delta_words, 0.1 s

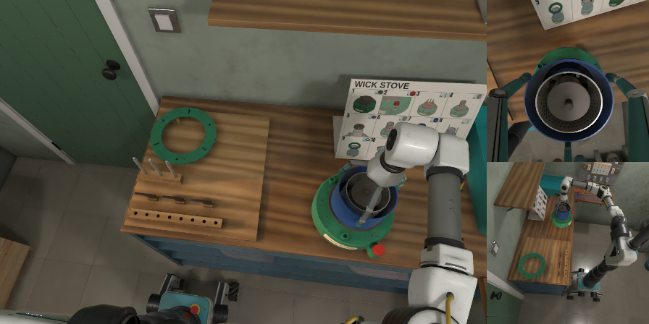R 316 845 314, 0 100 0, 64 0 -77, 172, tips 0 -92 200, 79 47 199, -81 47 199. Base. Camera 1893, -4 89 45, 100 4 0

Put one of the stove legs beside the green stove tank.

R open 3t500497500i502501500m498501500 B500500500
